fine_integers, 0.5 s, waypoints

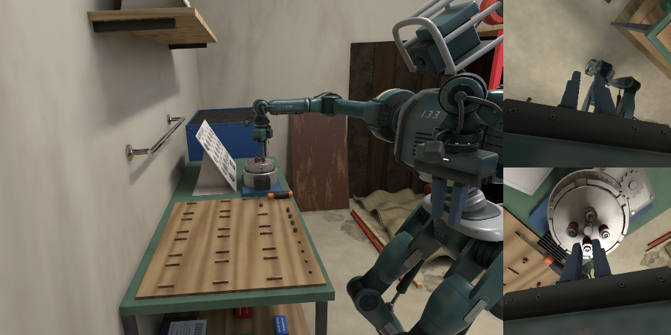R 457 -533 152, -1 1 -100, -54 -84 0, 16. L 298 361 266, -1 0 -100, 30 -95 -1, 21. Base. Camera 703 823 536, -13 -94 -30, -99 16 -5
45728,-53252,15248,-30098,8884,147,1600,29754,36132,26645,-31005,-4776,109,2100,0,0,0

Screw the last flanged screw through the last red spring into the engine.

45755,-53208,15238,-19789,24420,85,987,29755,36145,26637,-31006,-4777,111,2100,8,-4,-1
